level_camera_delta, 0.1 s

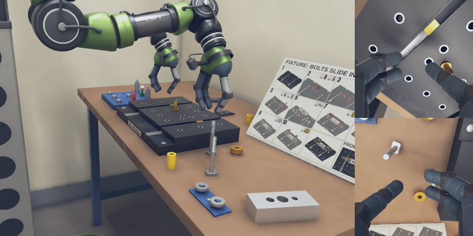R 102 240 794, 0 100 0, -61 0 79, 26, tips 0 -22 146, 12 21 146, -12 21 146. L -36 292 1160, -4 100 4, 92 5 -39, 29, tips 0 23 145, 12 -23 146, -12 -22 146. Base. Camera 413, 2 33 94, 100 -5 0

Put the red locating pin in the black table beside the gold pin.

R500500500500500500501t500500500i500500500m500500500 L453502552498500499499t500500500i500500500m500500500
